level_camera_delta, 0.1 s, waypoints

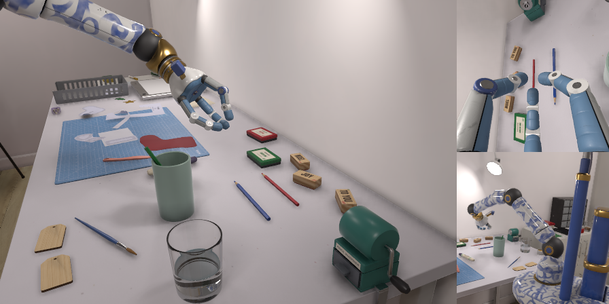R -22 231 720, 65 60 -46, -62 77 13, 18, tips 0 -17 146, 15 9 147, -15 8 147. Camera 406, -2 39 92, 100 4 0

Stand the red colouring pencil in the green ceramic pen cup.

R546526493526501508499t500500500i500500500m500500500
